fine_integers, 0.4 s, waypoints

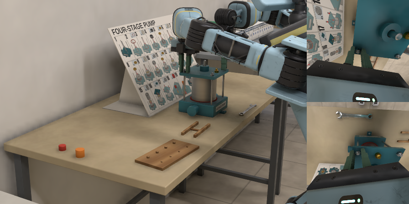R 449 -154 186, -1 0 -100, -26 96 0, 20. L 573 -30 184, 0 1 -100, -100 8 0, 20. Base. Camera -266 1669 638, 48 -82 -30, -86 -50 0
44898,-15390,18574,4170,-31012,37,1994,57318,-3041,18402,-21284,23035,104,1994,0,0,0

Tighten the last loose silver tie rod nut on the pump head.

44865,-15370,18587,18058,-25536,-8,1994,57286,-3038,18410,-29546,10582,-23,1994,10,49,-2
